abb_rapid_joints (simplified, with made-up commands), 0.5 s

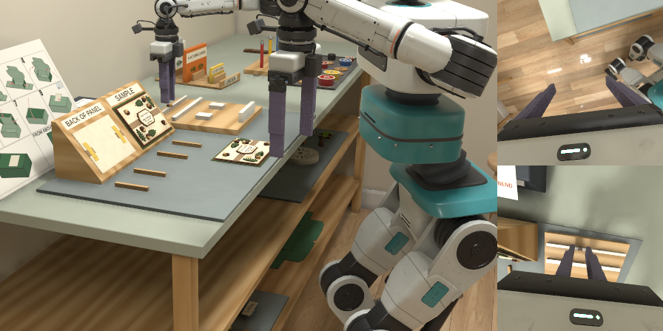R joints 101 41 -116 43 -71 84 25, 590 -457 67, 0 0 -100, -44 -90 0, 27. L joints 120 67 -97 107 -73 106 6, 400 345 206, 0 0 -100, -57 -82 0, 126. Torso joints 286. Base. Camera 671 1548 626, -15 -92 -36, -99 15 2
T_ROB_R: MoveAbsJ [101.3,41.3,-115.7,43.1,-70.7,84.1,24.7], v10, fine, tool0;
T_ROB_R: g_MoveTo 27.0;
T_ROB_L: MoveAbsJ [119.8,67.1,-97.4,106.8,-73.0,106.0,6.2], v10, fine, tool0;
T_ROB_L: g_MoveTo 126.1;
Set_torso [286.2];
Set_base [0.0,0.0,0.0];

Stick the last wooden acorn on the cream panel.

T_ROB_R: MoveAbsJ [100.2,41.5,-115.7,43.4,-70.9,82.9,24.6], v30, fine, tool0;
